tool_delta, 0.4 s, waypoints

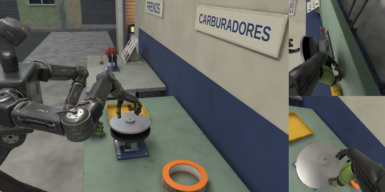R -68 525 1014, 0 100 0, 89 0 46, 72, tips 15 3 124, 24 90 125, 6 90 125, -10 40 66, -21 39 60. L -231 735 1186, 60 64 47, -61 -1 79, 12, tips 15 -28 124, 15 -66 125, 7 -44 66, -10 -41 59, -21 -41 53. Base. Camera 747, 1 39 92, 100 -1 0

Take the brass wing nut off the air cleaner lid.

R500500500500500500499t500500500i500500500m500500500r500500500l500500500 L500500500500500500508t500508500i500492500m500500500r500500501l500500501 B500500500
